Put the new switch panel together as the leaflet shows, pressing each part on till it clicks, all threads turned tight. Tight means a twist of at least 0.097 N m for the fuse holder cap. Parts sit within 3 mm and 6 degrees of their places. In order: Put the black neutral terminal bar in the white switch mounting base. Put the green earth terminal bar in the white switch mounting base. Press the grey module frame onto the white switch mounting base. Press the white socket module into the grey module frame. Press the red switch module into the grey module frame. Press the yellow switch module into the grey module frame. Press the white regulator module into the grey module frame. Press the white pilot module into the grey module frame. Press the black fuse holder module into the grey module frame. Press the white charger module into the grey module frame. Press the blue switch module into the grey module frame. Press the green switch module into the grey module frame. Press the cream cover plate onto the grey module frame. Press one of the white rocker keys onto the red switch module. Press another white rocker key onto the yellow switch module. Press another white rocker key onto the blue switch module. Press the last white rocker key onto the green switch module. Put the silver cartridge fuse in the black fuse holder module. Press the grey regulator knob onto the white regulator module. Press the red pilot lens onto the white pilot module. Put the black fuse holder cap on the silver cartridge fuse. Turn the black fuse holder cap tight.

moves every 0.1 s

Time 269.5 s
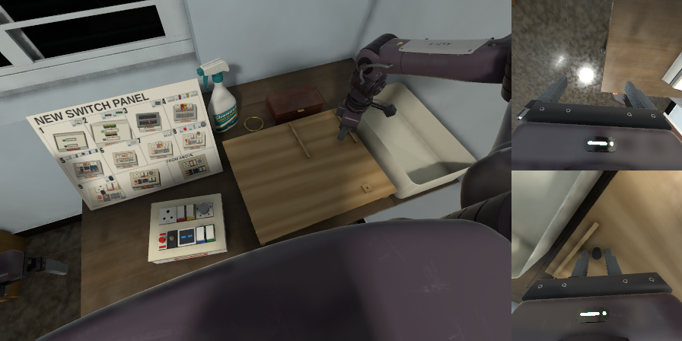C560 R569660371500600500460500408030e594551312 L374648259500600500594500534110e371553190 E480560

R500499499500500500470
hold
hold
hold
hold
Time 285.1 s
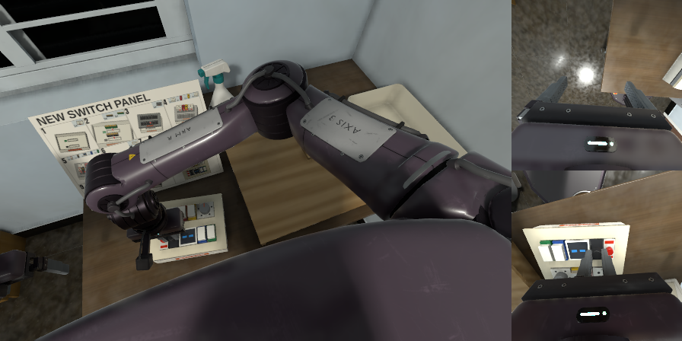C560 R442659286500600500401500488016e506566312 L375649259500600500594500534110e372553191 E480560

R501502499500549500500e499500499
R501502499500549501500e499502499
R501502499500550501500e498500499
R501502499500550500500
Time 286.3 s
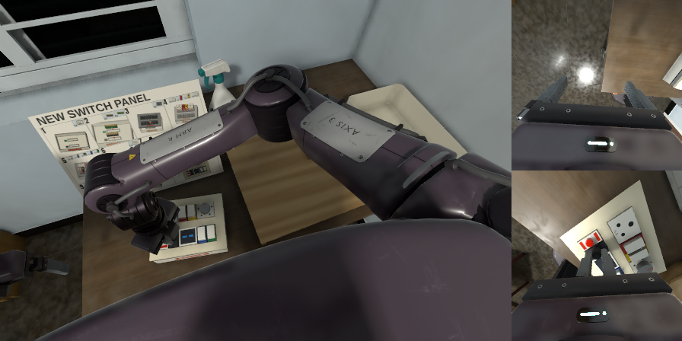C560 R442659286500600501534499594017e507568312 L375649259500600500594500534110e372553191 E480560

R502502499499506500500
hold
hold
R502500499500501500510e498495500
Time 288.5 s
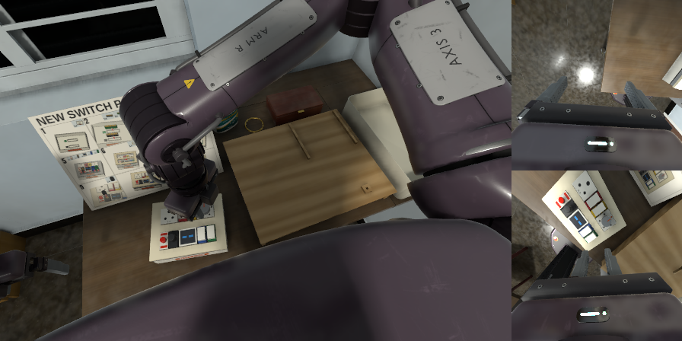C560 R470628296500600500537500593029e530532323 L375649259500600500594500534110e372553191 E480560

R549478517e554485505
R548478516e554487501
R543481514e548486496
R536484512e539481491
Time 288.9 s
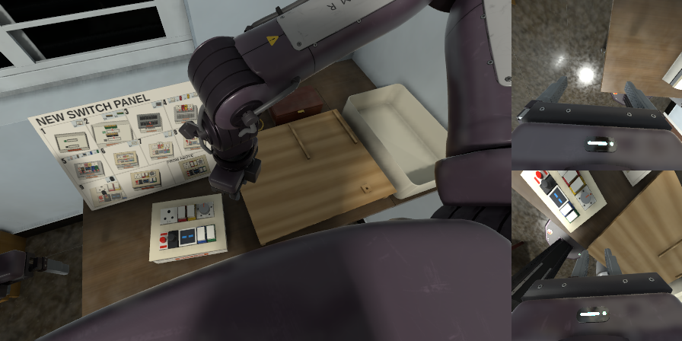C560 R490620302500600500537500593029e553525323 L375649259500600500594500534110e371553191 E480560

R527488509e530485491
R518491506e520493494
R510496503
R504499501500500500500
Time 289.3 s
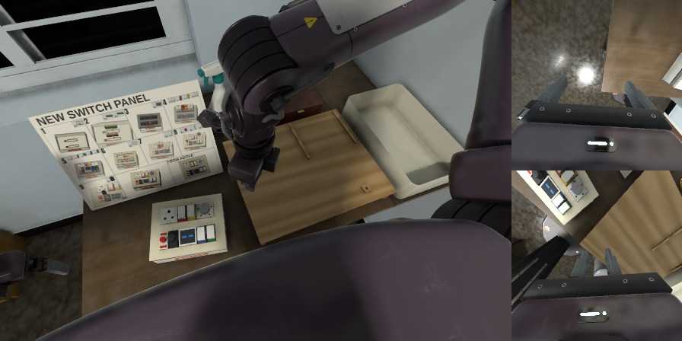C560 R496617305500600500537500593029e563521320 L374649259500600500594500534110e371553191 E480560

hold
hold
hold
hold
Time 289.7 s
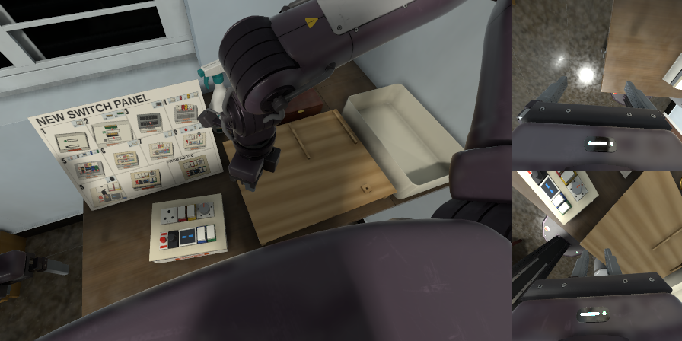C560 R496617305500600500537500593029e564521320 L374649259500600500594500534110e371553191 E480560

hold
hold
hold
hold
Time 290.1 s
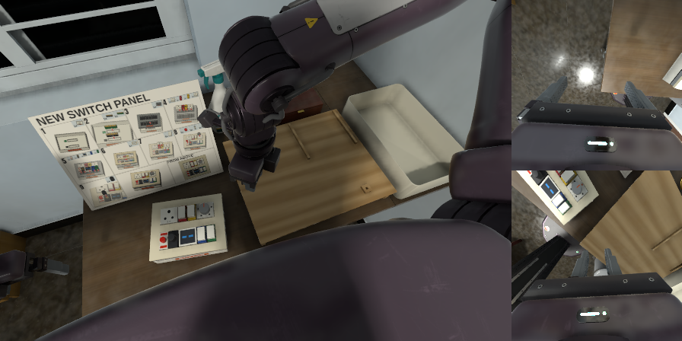C560 R496617305500600500537500593029e564521320 L374649259500600500594500534110e371553191 E480560

done
